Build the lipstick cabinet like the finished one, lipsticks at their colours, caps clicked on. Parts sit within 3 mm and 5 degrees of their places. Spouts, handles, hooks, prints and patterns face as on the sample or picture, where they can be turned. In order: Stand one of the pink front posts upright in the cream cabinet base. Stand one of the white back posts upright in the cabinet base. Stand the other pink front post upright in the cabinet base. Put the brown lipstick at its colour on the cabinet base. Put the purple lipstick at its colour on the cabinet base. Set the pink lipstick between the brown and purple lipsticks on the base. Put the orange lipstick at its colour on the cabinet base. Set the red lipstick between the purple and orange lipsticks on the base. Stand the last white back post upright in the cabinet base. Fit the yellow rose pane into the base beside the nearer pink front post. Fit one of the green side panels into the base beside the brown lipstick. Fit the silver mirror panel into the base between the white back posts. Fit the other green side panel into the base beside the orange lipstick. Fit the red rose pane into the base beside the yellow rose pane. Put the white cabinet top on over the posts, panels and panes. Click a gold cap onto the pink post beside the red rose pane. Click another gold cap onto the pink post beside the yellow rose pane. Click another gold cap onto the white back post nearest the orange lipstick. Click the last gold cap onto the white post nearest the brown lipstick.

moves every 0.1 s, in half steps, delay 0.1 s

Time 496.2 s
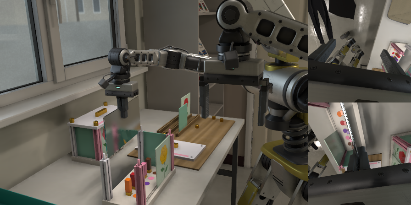C516 R467586513500600501409500540004e514542567 L538554405500600500414500551110e598528377

R499504503
R498498501
R500492500
R499488498
R499488498
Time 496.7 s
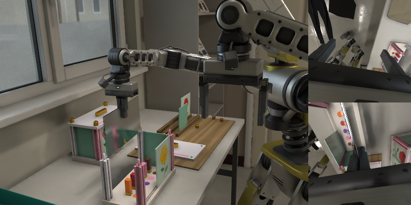C516 R467585513500600500409500541004e514542567 L538554405500600500414501551110e598528377

hold
hold
hold
R499500496
R498502494498500501500
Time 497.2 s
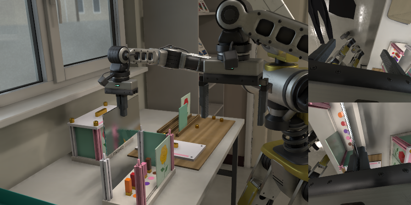C516 R467584513500600500409500541004e514541566 L538554405500600500414500551110e598528377

R498506494
R499508498
R500512500
R500512500
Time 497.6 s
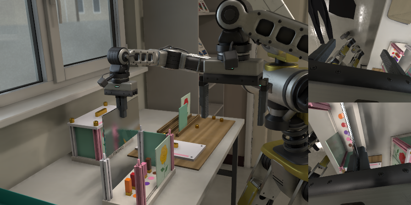C516 R467586512500600499409500541004e514542566 L538554405500600500414500551110e598528377

R500508500
hold
hold
hold
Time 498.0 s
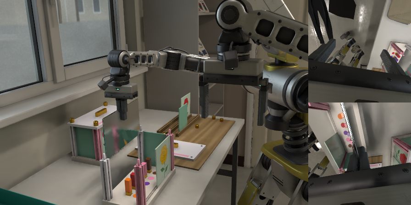C516 R467588512500600499409500541004e513543567 L538554405500600500414500551110e598528377

R500508500
R500520500
R500542500
R500560500
R500572500
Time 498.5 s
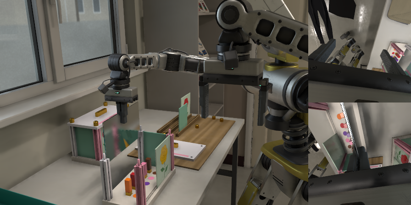C516 R467594512500600499409500541004e513547567 L538554405500600500414500551110e598528377

R499576498
R501576497
R501574497
R500568500e499526498
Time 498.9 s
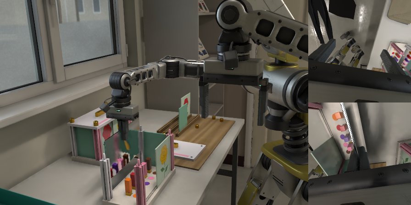C516 R466611511500600499409500541004e512555568 L538554405500600500414500551110e598528377

R500558500e499520496
R500538500
R500522500
R500510500
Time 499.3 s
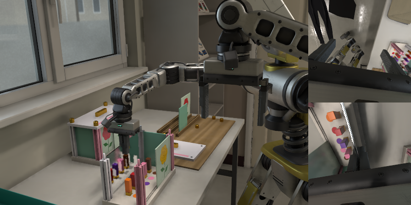C516 R466622511500600499409500541004e512558567 L538554405500600500414501551110e597528377

hold
hold
R500500500500500500520
hold
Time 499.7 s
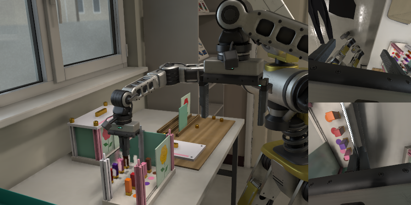C516 R466623511499600499409500541005e512558567 L538554405500600500414500551110e597528377

hold
hold
R500494500
R500482500
